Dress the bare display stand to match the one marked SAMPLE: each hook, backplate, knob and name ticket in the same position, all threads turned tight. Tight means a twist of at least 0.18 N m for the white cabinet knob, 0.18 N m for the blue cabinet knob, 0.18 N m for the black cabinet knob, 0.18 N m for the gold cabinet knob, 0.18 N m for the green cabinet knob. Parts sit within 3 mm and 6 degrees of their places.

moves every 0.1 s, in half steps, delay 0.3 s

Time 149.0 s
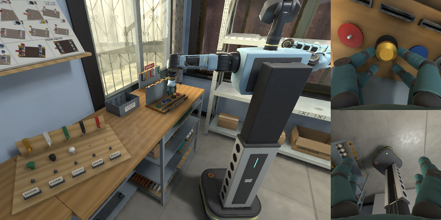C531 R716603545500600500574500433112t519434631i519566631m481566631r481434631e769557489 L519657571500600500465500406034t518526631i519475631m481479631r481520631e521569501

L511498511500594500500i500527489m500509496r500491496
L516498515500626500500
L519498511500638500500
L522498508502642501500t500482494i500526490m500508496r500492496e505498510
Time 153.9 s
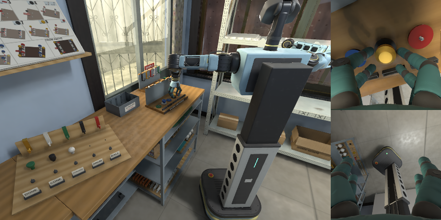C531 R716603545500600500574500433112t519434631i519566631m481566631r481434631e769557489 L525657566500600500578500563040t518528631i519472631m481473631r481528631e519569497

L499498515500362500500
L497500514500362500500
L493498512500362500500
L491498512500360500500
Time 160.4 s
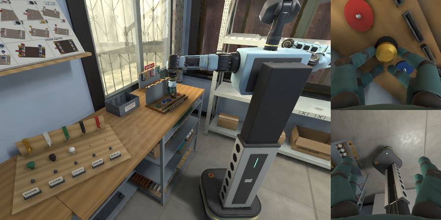C531 R716603545500600500574500433112t519434631i519566631m481566631r481434631e769557489 L519657568500600500527500404035t518526631i519475631m481487628r481512628e520570498

L515498489500362500500t500499500m500494502r500507502
L516498491500360500500m500496501
L517498496500360500500
L517498500500360500500
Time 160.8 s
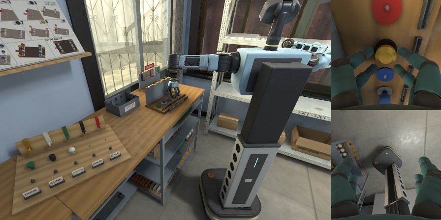C531 R716603545500600500574500433112t519434631i519566631m481566631r481434631e769557489 L522657566500600500586500450042t519529631i519471631m481475631r481525631e519569497

L516500504500360500500r500501500e504496512
L515500506500360500500
L514498509500360500500
L510498512500360500500
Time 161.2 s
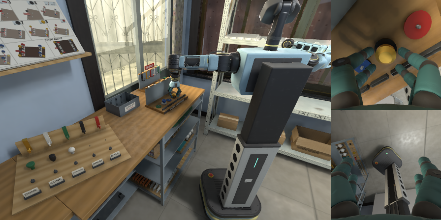C531 R716603545500600500574500433112t519434631i519566631m481566631r481434631e769557489 L524657566500600500594500534041t518529631i519471631m481473631r481527631e519569496

L506498513500362500500
L503498514500362500500
L501498515500360500500
L497500514499360502500e508500518
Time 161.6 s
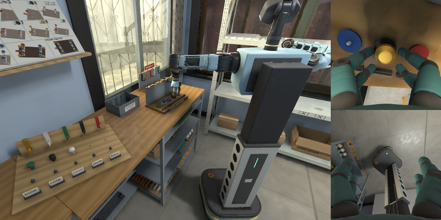C531 R716603545500600500574500433112t519434631i519566631m481566631r481434631e769557489 L526657568500600500534500594041t518529631i519471631m481472631r481528631e520569499

L493500512499360502500e508498518
L490498509500362500500
L486498508500362500500
L485498505500360500500
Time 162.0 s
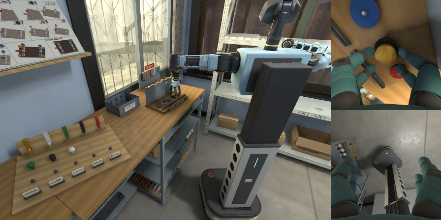C531 R716603545500600500574500433112t519434631i519566631m481566631r481434631e769557489 L526657571500600500450500586041t518529631i519471631m481472631r481528631e521570501

L485498501500360500500
L484498496500360500500
L485498494499362502500
L484500492499362502500e500492500
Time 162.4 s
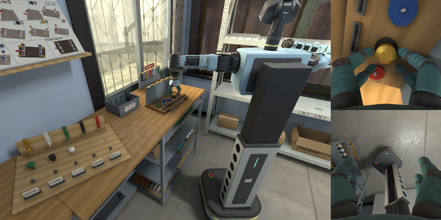C531 R716603545500600500574500433112t519434631i519566631m481566631r481434631e769557489 L524657572500600500401500517041t518529631i519471631m481472631r481528631e522570503

L483500489500360500500e498496499
L483498489502368501500e497494497
L488498491500408500500e498498493
hold
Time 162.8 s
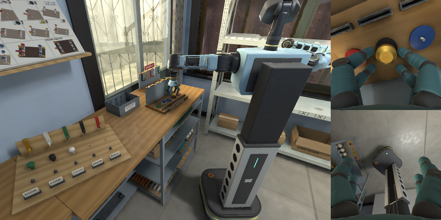C531 R716603545500600500574500433112t519434631i519566631m481566631r481434631e769557489 L521657572500600500424500436041t518529631i519471631m481472631r481528631e522570502

hold
hold
hold
Lt500494500i500506500m500506500r500494500
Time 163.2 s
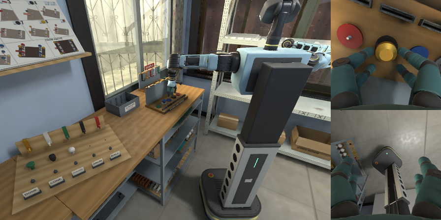C531 R716603545500600500574500433112t519434631i519566631m481566631r481434631e769557489 L519657570500600500465500406041t518529631i519471631m481472631r481528631e521569501

hold
Lt500494500m500506500r500494500
Lt500498499i500502499m500502499r500498499
Lt500492498i500511497m500510497r500490497
Lt500486495i500521492m500519492r500481492
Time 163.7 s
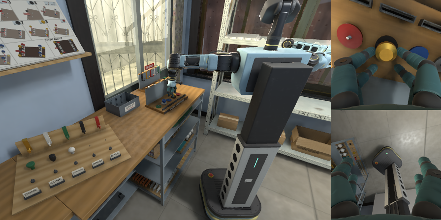C531 R716603545500600500574500433112t519434631i519566631m481566631r481434631e769557489 L519657570500600500465500406033t518525632i519475631m481477631r481523631e521569501

Lt500482494i500527490m500524490r500476490
Lm500517492r500483492
L501498503502526501500t500481494i500527490m500510496r500490496
L505498508500572500500t500482494i500525490m500507497r500493497
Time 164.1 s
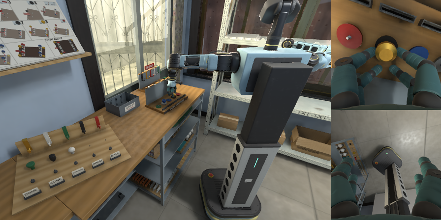C531 R716603545500600500574500433112t519434631i519566631m481566631r481434631e769557489 L519657570500600500465500406030t518523631i519477631m481490627r481511627e521569501

L512498513500614500500t500484494i500523491m500505498r500494498
L516498515500634500500t500485496i500521493m500504499r500496499
L521498512500640500500t500487496i500519493m500502499r500498499
L523498507500640500500i500518494m500501500r500499500
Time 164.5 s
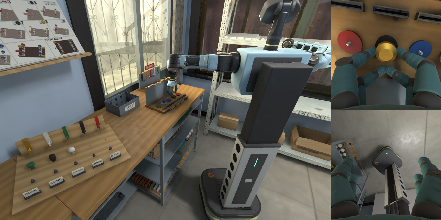C531 R716603545500600500574500433112t519434631i519566631m481566631r481434631e769557489 L519657571500600500442500419030t518523631i519477631m481494626r481506626e521569502

L523498500500642500500t500488497i500517495m500500501r500499500
L525498497500642500500t500489497i500516495m500499500r500501500e500494500
L522498491500642500500
L520498486500640500500t500490497i500515495m500499500r500501500
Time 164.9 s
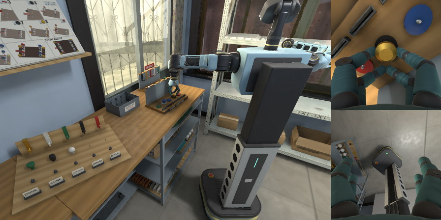C531 R716603545500600500574500433112t519434631i519566631m481566631r481434631e769557489 L523657573500600500400500492030t518523631i519477631m481493626r481507627e522570504

L517498483501640498500i500514496r500501501
L514498480501640498500i500515495
L510498478500640500500t500489497i500517495m500501500r500499500
L505498476500640500500
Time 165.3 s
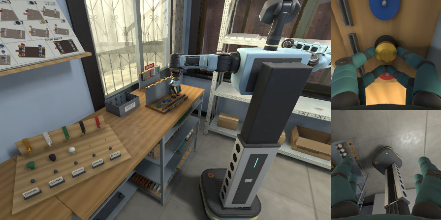C531 R716603545500600500574500433112t519434631i519566631m481566631r481434631e769557489 L526657572500600500431500572030t519523631i519477631m481492627r481508627e522570503

L500498477500642500500
L494498476500642500500t500490497i500516495e492492482
L489498479500642500500i500515495m500499500r500501500e494492487
L486498482500640500500t500491498i500515496e495494490
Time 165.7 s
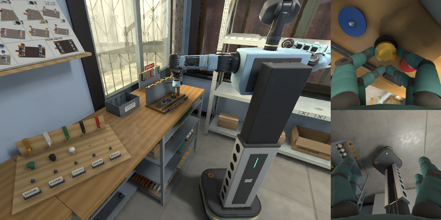C531 R716603545500600500574500433112t519434631i519566631m481566631r481434631e769557489 L528657568500600500511500599030t519523631i519476631m481492627r481508627e520570500

L482498485500640500500i500514496m500498501e495494490
L480498490500642500500
L479498494500642500500i501514496r500501501
L478498500500642500500t500492498i501514496
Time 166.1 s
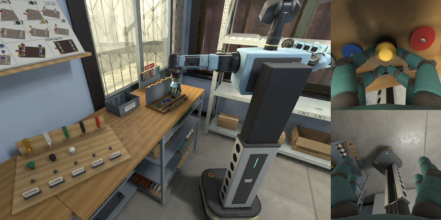C531 R716603545500600500574500433112t519434631i519566631m481566631r481434631e769557489 L526657565500600500584500554031t519523631i519476631m481492627r481508627e519568497

L479500505500640500500i501513496m500498500r500502501
L481500510500640500500t500493498i501512497r500502501
L484498513500640500500i501511497m500497501r500503500
L487500517500642500500i501512497m500499501r500501500
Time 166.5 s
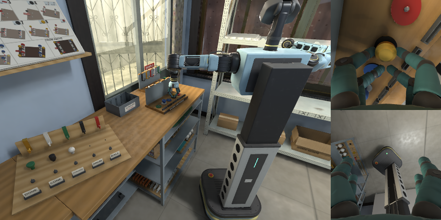C531 R716603545500600500574500433112t519434631i519566631m481566631r481434631e769557489 L522658564500600500595500469031t519523631i519476631m481491628r481509628e519568496

L492500516500616500500t500490498i501515496m500502500r500498499
L496498509500568500500t500488497i501518495m500506498r500494498
Li501518494m500506497
L501500498500506500500t500488497i501516495m500503499r500497499
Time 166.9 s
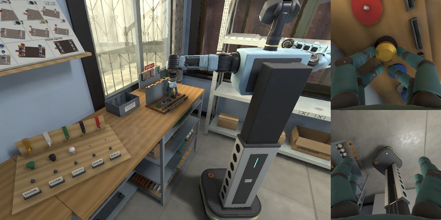C531 R716603545500600500574500433112t519434631i519566631m481566631r481434631e769557489 L519658567500600500538500407031t519523631i519477631m481488629r481511628e519569498

Lt500490497i501514495m500498500r500502500
Lt500492498i501511497m500496502r500504502
Lt499493498i501510497m500495502r500505502
Li501510497
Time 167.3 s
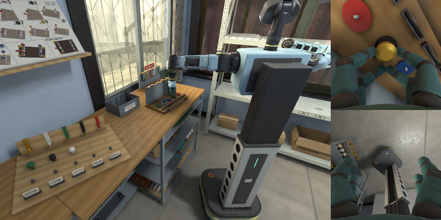C531 R716603545500600500574500433112t519434631i519566631m481566631r481434631e769557489 L518658568500600500519500402030t519523631i519477631m481492627r481508627e520570499

Lt500495499i501508498m500498500r500502500
L501498498500498500500t500498500i500503500m500501500r500499500
L501498498500496500500t501501500i500499500m500501499r500499499
L503498497502492501500t500503500i500497500m500499500r500501500
L506500496502480501500t500505500i500495500m500496500r500504500
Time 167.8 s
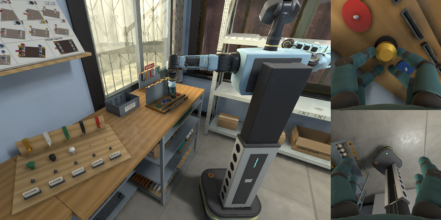C531 R716603545500600500574500433112t519434631i519566631m481566631r481434631e769557489 L519658568500600500519500402031t518523631i519476631m481488629r481512629e520570499

L509500493500442500500t500506500i500494500m500487502r500513502e500494500
L512498490500402500500t500502500i500498500m500486502r500514502e499492497
L513498488500374500500r500512502
L513498488500366500500m500493501
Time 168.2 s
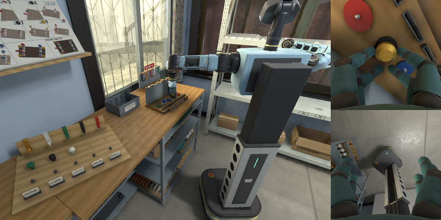C531 R716603545500600500574500433112t519434631i519566631m481566631r481434631e769557489 L519658568500600500524500403037t519527632i519474631m481488628r481512628e520570498

L515498489500362500500m500496501r500504501
L518498492500362500500
L518498496500362500500
L517500500500364500500
